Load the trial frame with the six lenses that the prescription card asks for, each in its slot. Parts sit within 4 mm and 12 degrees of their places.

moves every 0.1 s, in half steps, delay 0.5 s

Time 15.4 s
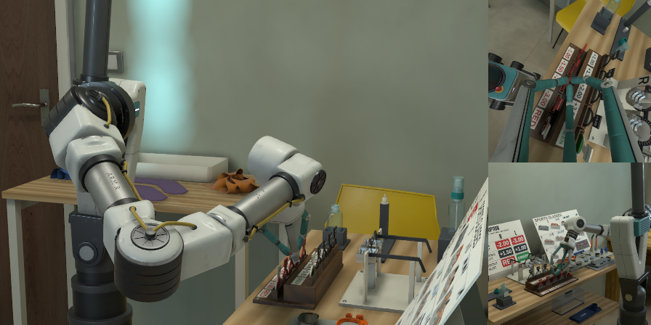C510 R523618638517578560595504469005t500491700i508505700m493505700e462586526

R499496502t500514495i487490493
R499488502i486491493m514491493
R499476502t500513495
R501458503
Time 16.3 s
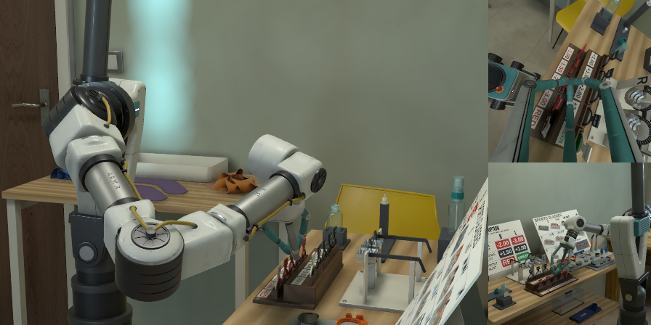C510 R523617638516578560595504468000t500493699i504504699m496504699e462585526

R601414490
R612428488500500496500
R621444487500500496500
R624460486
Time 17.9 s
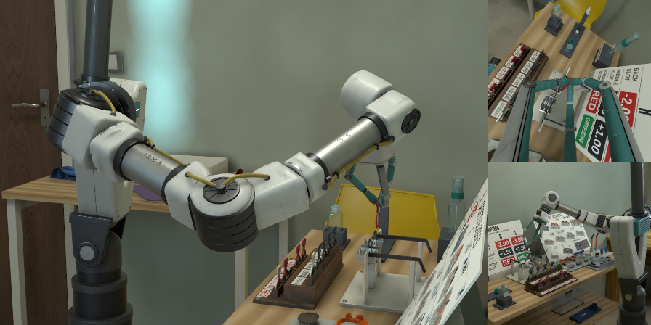C510 R567588632520579559595500468000t500493699i504504699m496504699e490571541

R499538502
R499538502
R499534504
R497528503
R497524503
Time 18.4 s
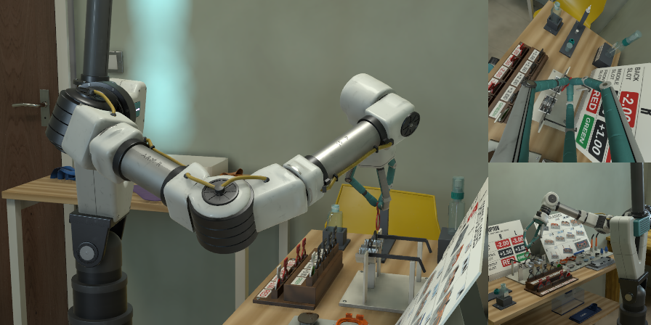C510 R567590632520578559595500468000t500493699i504504699m496504699e490571540

R497520501
R499518502
R501514503499500502500
R501510503501500503500
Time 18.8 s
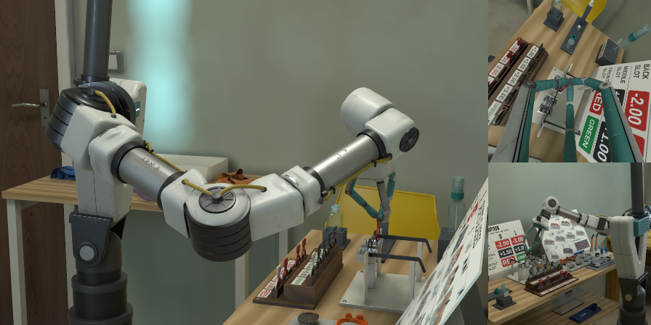C510 R567596632520578559595500468000t500493699i504504699m496504699e488574540

R499506502
hold
hold
hold
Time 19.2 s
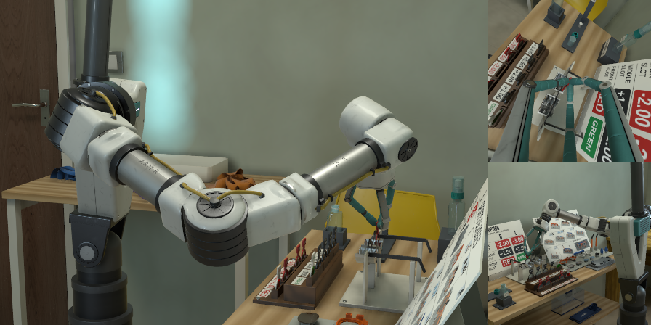C510 R567600632520578559595500468000t500493699i504504699m496504699e487576540

hold
Rt500506498i493495497m507495497
R497500503t500499500i500500501m500500501
Ri501500500m499500500
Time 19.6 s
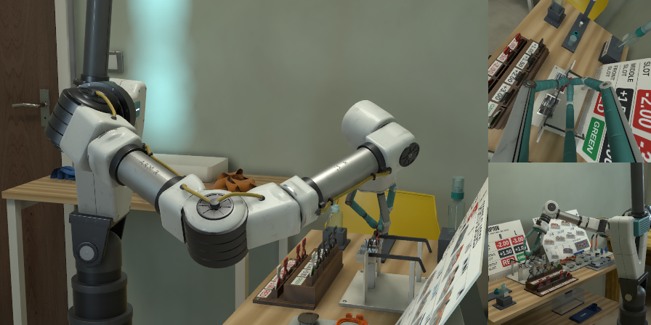C510 R567601632519578559595501468000t500493699i504504699m496504699e487577540

Rt500499500i501501500m499501500
R497498503t500499500i501501499m498501499
R497494503t500498500i502501500m497501500
R494486498t500494500i507503500m493503500
R494476493m494502500
R487470489t500497500m496501500
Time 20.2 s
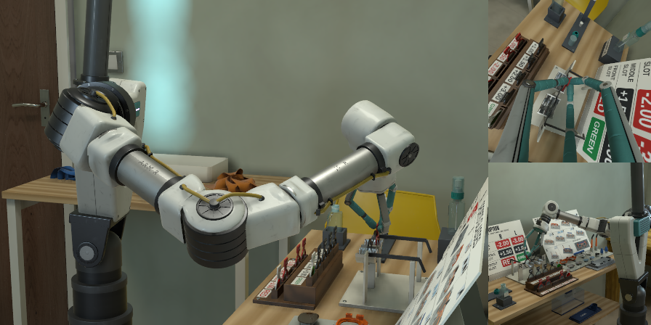C510 R567601632519578559595501468003t500491699i506505700m495505700e487577540

R480470492
R458480507501500503500
R438494527i500499500
R414512548504500501500
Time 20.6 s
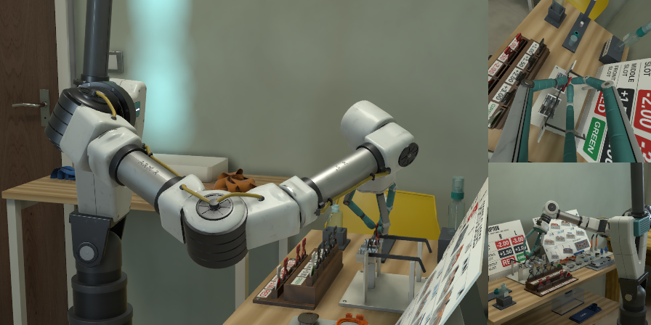C510 R567601632519578559595501468010t500488699i509506699m491506699e487577540

R405526561506500502500
R411536562
R427542555506498502500
R454544540
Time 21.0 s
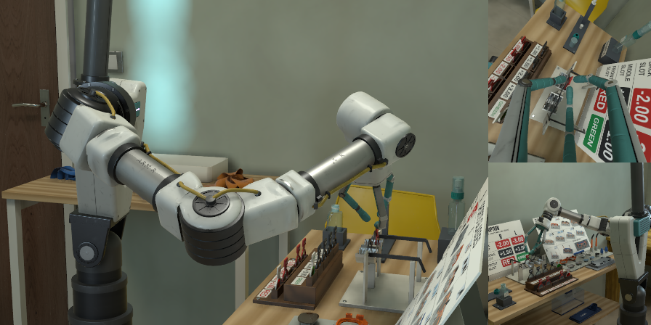C510 R564597630519578559595502468017t500485699i513508699m487507699e486575538

R476544527
R490536515
R496528511500500500500
R497516507
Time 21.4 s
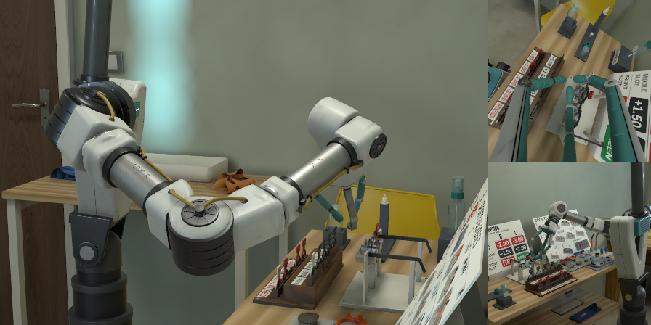C510 R550600639518577561595503468017t500485699i513507699m487507699e481579536

hold
hold
hold
hold
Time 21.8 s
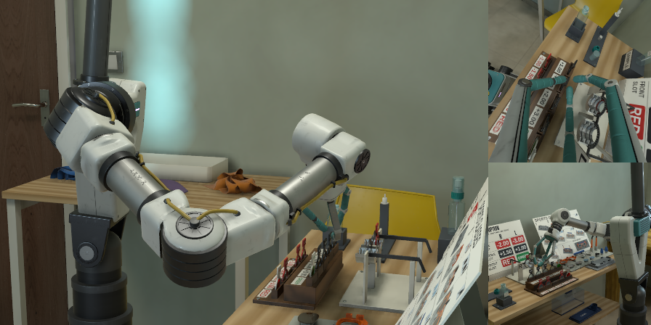C510 R544608644517576562595504468017t500485699i513507699m487507699e478584536

Rt500504500i496498500m503498500
hold
Rt500504500i496498500m503498500
Rt500504500i496498500m503498500
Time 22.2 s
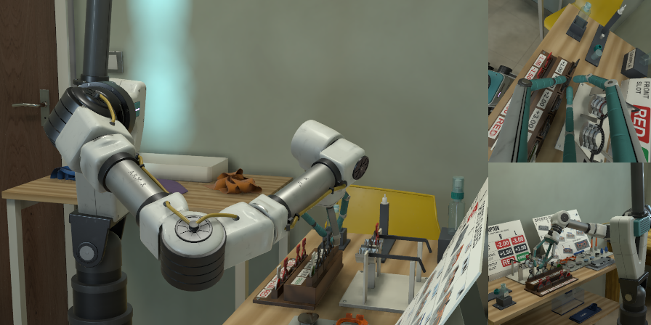C510 R544610645518576562595504468017t500485699i513507699m487507699e478585536

Rt500504500i496498500m503498500
Rt500504500i496497500m503498500
Rt500499500i500499500m504498500
hold
Rm504497500
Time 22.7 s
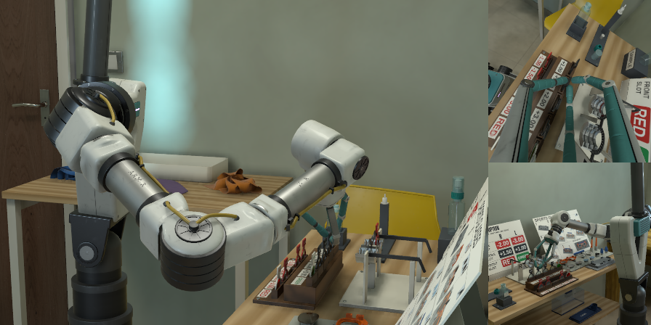C510 R544610645518576562595504468008t500489699i509505699m490505699e478585536

Rt500502499i497498499m501499499
Rt500507498i491495497m506496497
Rt500512496i486492494m511493494
Rt500513495i485491493m514491493
Rm514491493
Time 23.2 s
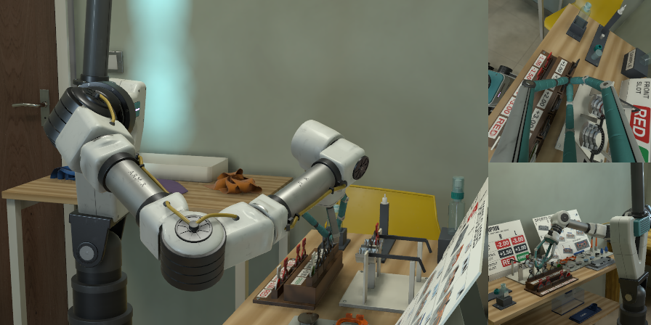C510 R544610645518576562595504468004t500490700i507504700m494504699e478585536

R497494501
R499486502
R499474502
R501460503
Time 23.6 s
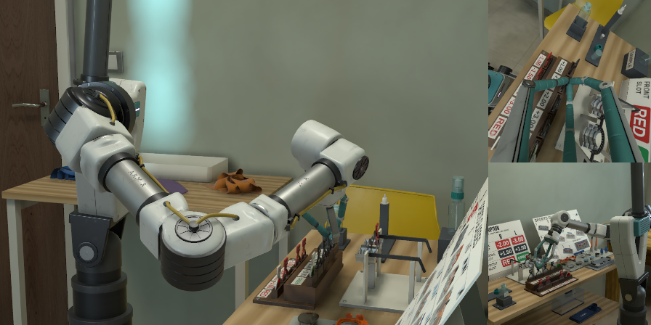C510 R544610645518576562595504468001t500491699i505503699m495503699e478585536

R508450497499500497500
R521444489498500493500
R540442475496500488500
R560442463494500483500
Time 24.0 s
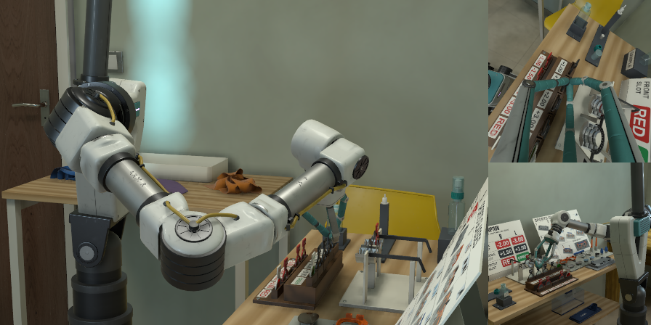C510 R544609645518576562595504468000t500492699i505503699m496503698e478584536

R571448457493500480500
R571462457493500480500
R559478465494500483500
R542494476
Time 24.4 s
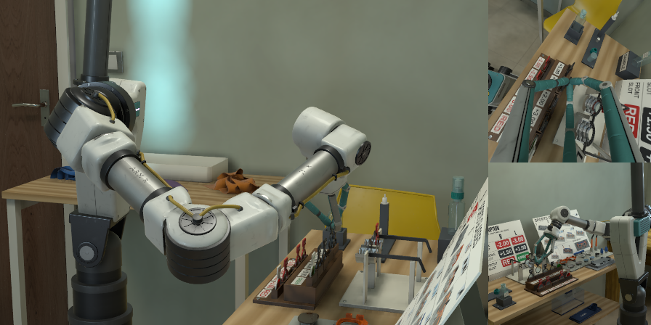C510 R546602644518576562595503468000t500492699i505503699m496503698e480582536

R524502488
R512502496
R504500501499500497500
hold
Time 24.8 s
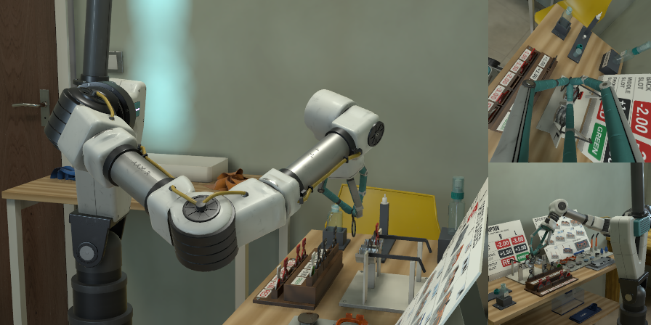C510 R557594637526576560595492469000t500492699i505503699m496503698e483576536

hold
R497506503
R497514503
R497522503
